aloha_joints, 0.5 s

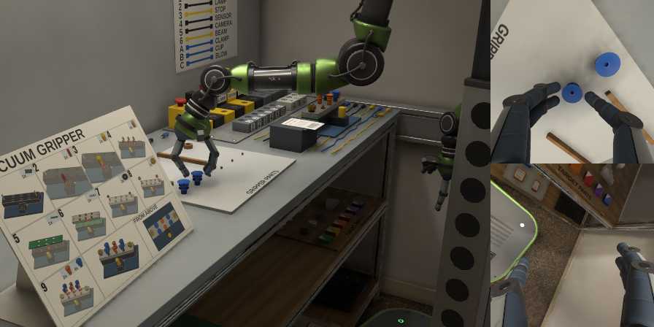R joints 14 -34 74 14 -48 16, 147 -235 721, 44 -24 -87, 64 -60 49, 126, tips 0 -75 146, 12 74 147, -12 74 147. L joints 38 4 83 -15 -53 -154, 430 519 910, -3 -5 -100, 52 85 -6, 36, tips 0 28 146, 12 -26 147, -12 -26 147. Torso joints 823. Base. Camera -614 1408 1440, 66 -67 -35, -71 -70 1
[0.662, 0.074, 1.442, -0.264, -0.928, -2.683, 0.29, 0.000, 0.028, 0.146, 0.012, -0.026, 0.147, -0.012, -0.026, 0.147, 0.239, -0.595, 1.299, 0.237, -0.839, 0.271, 1.00, 0.000, -0.075, 0.146, 0.012, 0.074, 0.147, -0.012, 0.074, 0.147, 0.823, 0.000, 0.000, 0.000]

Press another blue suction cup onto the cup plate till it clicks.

[0.662, 0.080, 1.403, -0.272, -0.895, -2.671, 0.29, 0.000, 0.028, 0.146, 0.012, -0.026, 0.147, -0.012, -0.026, 0.147, 0.239, -0.595, 1.299, 0.237, -0.839, 0.271, 1.00, 0.000, -0.075, 0.146, 0.012, 0.074, 0.147, -0.012, 0.074, 0.147, 0.823, 0.000, 0.000, 0.000]
